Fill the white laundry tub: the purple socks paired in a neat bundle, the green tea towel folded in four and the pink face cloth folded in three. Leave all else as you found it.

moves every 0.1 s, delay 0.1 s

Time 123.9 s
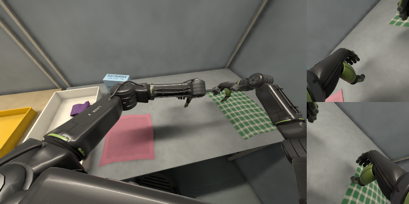C549 R606619365501600500468500595050t515514624i521580626m504579625r487580622l472582609e613580268 L548620354500600499503499400050t515486624i521421625m504421625r487420622l472418609e472568316 E510549

hold
L499499499
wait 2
B501497500
B502491501
B503483502
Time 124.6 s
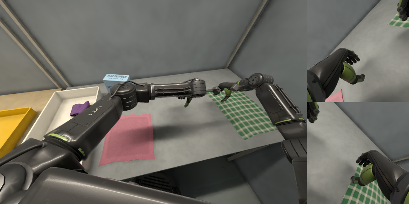C549 R606619365501600500468501595050t515514624i521580626m504579625r487580622l472582609e613580268 L548619355500600499503499400050t515486624i521421625m504421625r487420622l472418609e472568316 E510549

B505475502
B507468503
B508461504
B509456504
B510452504
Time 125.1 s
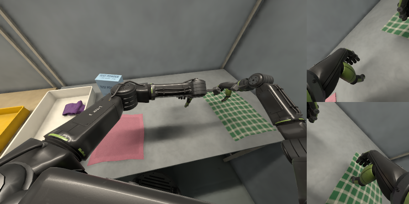C549 R607619365501600500468501595050t515514624i521580626m504579625r487580622l472582609e611580267 L549619355500600499503499400050t515486624i521421625m504421625r487420622l472418609e471568316 E510549

B511448505
B512445505
B512444505
B512443505
B512443505
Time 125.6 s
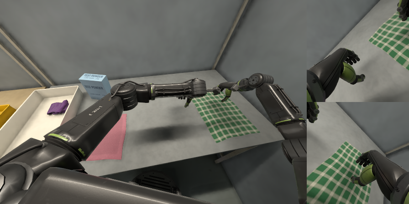C549 R606619365500600500468500595050t515514624i521580626m504579625r487580622l472582609e610580267 L548620355499600499503499400050t515486624i521421625m504421625r487420622l472418609e469568316 E510549

B512445505
B511448505
B511451505
B510456504
B508461504
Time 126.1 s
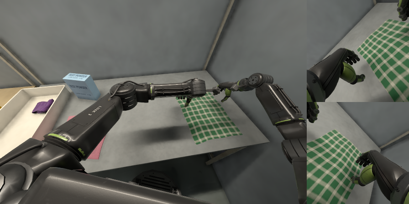C549 R606619365500600500468500595050t515514624i521580626m504579625r487580622l472582609e610580267 L548619355499600499503499400050t515486624i521421625m504421625r487420622l472418609e469568316 E510549

B506468503
B505474502
B504482501
B503489501
hold
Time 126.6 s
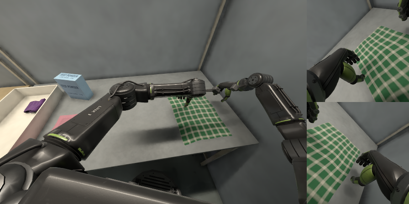C549 R605619365500600500468500595050t515514624i521580626m504579625r487580622l472582609e611580268 L547619355499600499503499400050t515486624i521421625m504421625r487420622l472418609e470568316 E510549

hold
hold
hold
hold
hold
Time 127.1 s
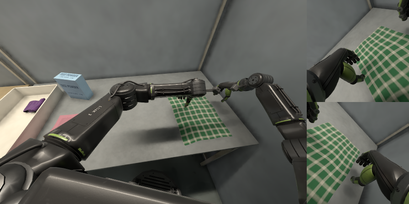C549 R606619365501600500468501595050t515514624i521580626m504579625r487580622l472582609e614580268 L548619355500600499503499400050t515486624i521421625m504421625r487420622l472418609e472568316 E510549

hold
hold
hold
R496505498 L496505498
R493513498 L494513497
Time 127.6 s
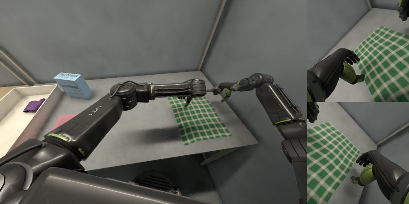C549 R606619365501600500468500595050t515514624i521580626m504579625r487580622l472582609e613580268 L548620355500600499503499400050t515486624i521421625m504421625r487420622l472418609e472568316 E510549

R489521498500499500500 L492522496500499500500
R487525497 L490527496
R489523497500499500500 L491523496
R492516498 L493516496500500499500
R495507498 L496508497
